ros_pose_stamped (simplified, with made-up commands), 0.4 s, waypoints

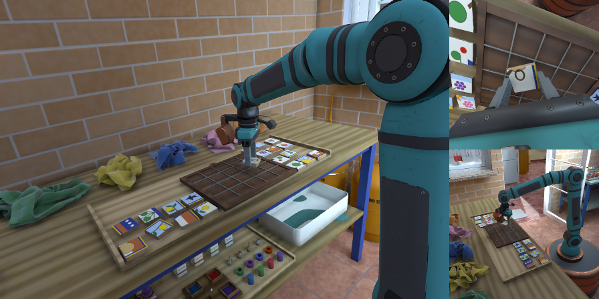R 651 -139 79, 0 -1 -100, -57 82 -1, 53. Camera -20 380 457, 79 -49 -37, -55 -83 -9
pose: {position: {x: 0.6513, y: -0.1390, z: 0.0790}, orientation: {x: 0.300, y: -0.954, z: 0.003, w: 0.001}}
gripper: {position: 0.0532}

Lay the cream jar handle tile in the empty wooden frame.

pose: {position: {x: 0.6368, y: -0.0131, z: 0.0748}, orientation: {x: 0.102, y: -0.995, z: 0.001, w: 0.000}}
gripper: {position: 0.0434}
